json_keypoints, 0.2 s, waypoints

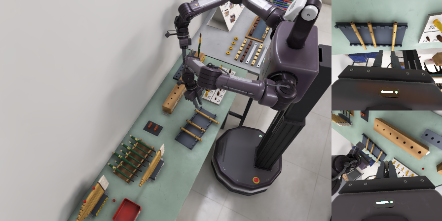R 556 -120 1046, -22 48 -85, 23 -82 -53, 10. L 420 88 916, -39 20 -90, -45 -89 -1, 22. Base. Camera 331 986 2220, 17 -52 -84, -96 -27 -3
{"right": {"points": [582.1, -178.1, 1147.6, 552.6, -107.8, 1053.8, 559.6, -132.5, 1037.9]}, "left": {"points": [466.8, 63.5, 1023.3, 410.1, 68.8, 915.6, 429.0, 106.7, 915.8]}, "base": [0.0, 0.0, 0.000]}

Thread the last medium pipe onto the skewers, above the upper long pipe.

{"right": {"points": [583.2, -164.0, 1145.2, 550.4, -91.9, 1054.4, 557.2, -106.5, 1042.6]}, "left": {"points": [459.6, 46.1, 987.3, 403.7, 45.8, 879.0, 419.2, 85.1, 879.1]}, "base": [0.0, -0.1, 0.000]}
